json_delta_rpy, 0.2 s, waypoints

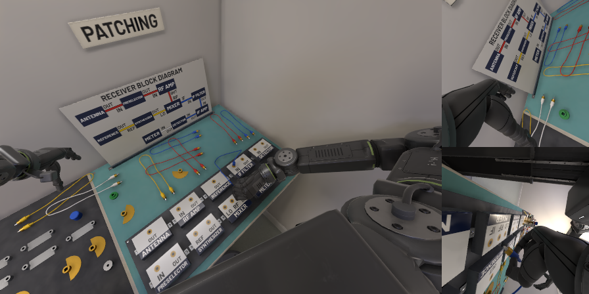R 330 -157 927, 58 58 -57, -71 71 0, 1, tips 15 29 90, 16 47 91, 5 38 52, -8 36 47, -18 35 43. L 501 291 1052, 4 17 -99, -97 26 0, 81, tips 13 10 103, 18 -89 104, 3 -90 105, -11 -90 102, -24 -88 86. Base. Head -22 51. Camera 123 -28 1454, 58 -23 -78, -37 -93 0

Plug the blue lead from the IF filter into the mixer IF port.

{"right": {"position": {"x": 2.2, "y": 5.6, "z": -18.0}, "rotation": {"roll": -0.3, "pitch": 0.1, "yaw": -0.5}, "grip": 0.00, "thumb": {"thumb_x": 2.0, "thumb_y": 12.3, "thumb_z": -5.5}, "index": {"index_x": 2.9, "index_y": -12.9, "index_z": -8.9}, "middle": {"middle_x": 0.0, "middle_y": -0.8, "middle_z": 0.5}, "ring": {"ring_x": -0.4, "ring_y": -0.5, "ring_z": -0.4}, "little": {"little_x": 0.4, "little_y": -0.4, "little_z": 0.2}}, "left": {"position": {"x": 0.3, "y": 0.8, "z": -0.5}, "rotation": {"roll": -0.1, "pitch": 0.0, "yaw": 0.0}}, "base": {"forward": -0.3, "left": -0.1, "turn_left": -0.1}}
